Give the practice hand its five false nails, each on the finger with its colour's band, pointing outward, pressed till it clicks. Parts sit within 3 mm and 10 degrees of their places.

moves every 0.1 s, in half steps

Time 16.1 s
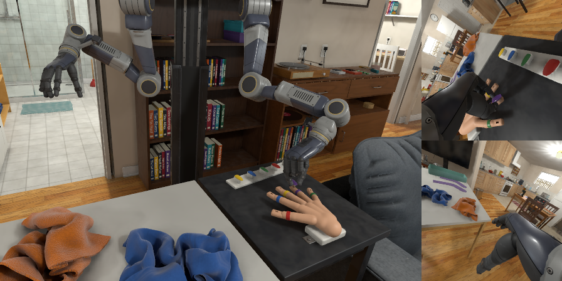C524 R388572482521592467474473407096t515488623i521606624m504606625r487607622l472604602e443573540 L568617438502597475597505525002t514466624i516441626m506456568r490459561l479460555e542564508

L500506500t502496499
L500504500
L501504502
L499504503
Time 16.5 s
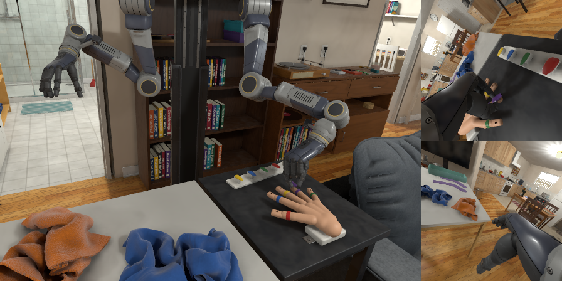C524 R388572482521592467474473407096t515488623i521606624m504606625r487607622l472604602e443573540 L568619438502597475597505525002t515466624i516441626m506456568r490459561l479460555e542564508

L499504503
L501504502
L501504502
R501500502
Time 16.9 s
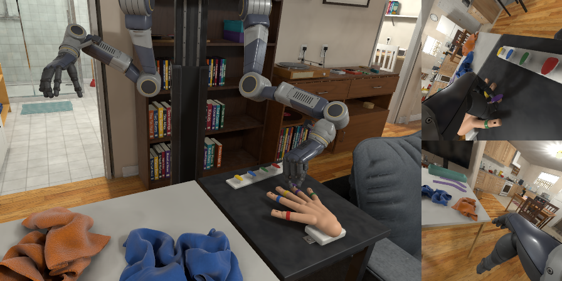C524 R388572482521592467474473407096t515488623i521606624m504606625r487607622l472604602e443573540 L568619438502597475597505525002t515466624i516441626m506456568r490459561l479460555e542564508

hold
hold
L500496500
L500492500e494496494
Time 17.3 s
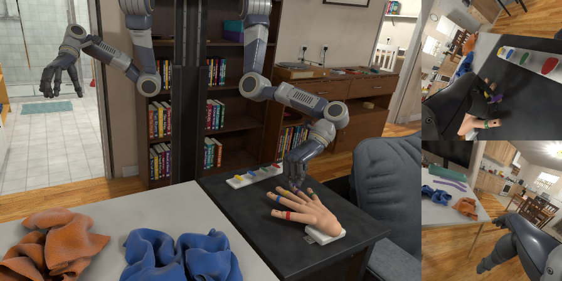C524 R388572482521592467474473407096t515488623i521606624m504606625r487607622l472604602e443573541 L568619438502597475597505525002t515466624i516441626m506456568r490459561l479460555e542564508

L501492502
hold
L499498503
L499502503
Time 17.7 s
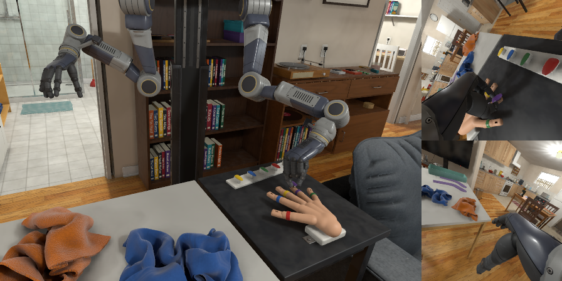C524 R388572482521592467474473407096t515488623i521606624m504606625r487607622l472604602e443573541 L568618438502597475597504525002t515466624i516441626m506456568r490459561l479460555e542564508

L499504503
L499506503t500496499
hold
L501502502
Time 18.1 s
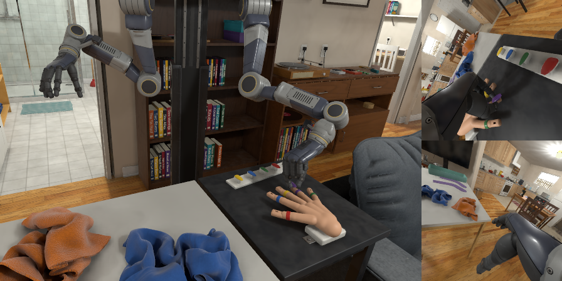C524 R388572482521592467474473407096t515488623i521606624m504606625r487607622l472604602e443573541 L568619438502597475597504525002t515466624i516441626m506456568r490459561l479460555e542564508

hold
hold
Lt500497499i501503499
L501500502t500499500i500501500
Lt500501500i500499500
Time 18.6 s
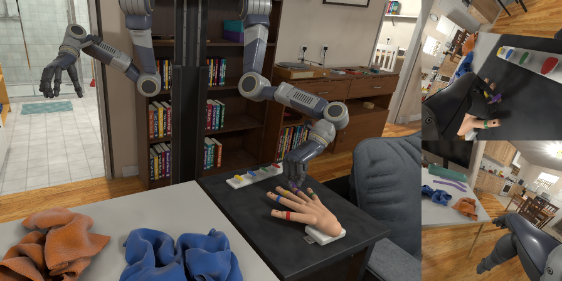C524 R388572482521592467474473407096t515488623i521606624m504606625r487607622l472604602e443573541 L568619438502597475597504525003t514466624i516441626m506456568r490459561l479460555e542564508

Lt500502500i499498500
Lt500503500i499497500
Li500498500
Lt500501500
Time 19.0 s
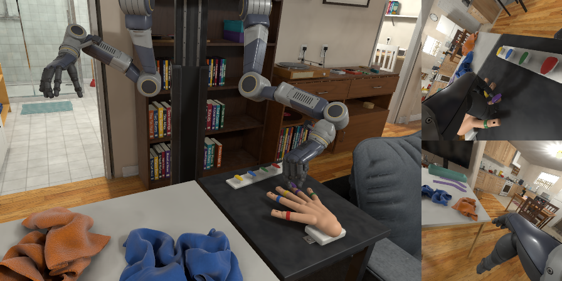C524 R388572482521592467474473407096t515488623i521606624m504606625r487607622l472604602e443573541 L568620438502597475597504525007t514469624i515438626m506456568r490459561l479460555e542564508

L498500501i500499500m500500502r500500502l500500502
Ll500501502
Lt501500500m500499503r500500502l500501503
Lm500500502r500500502l500500502
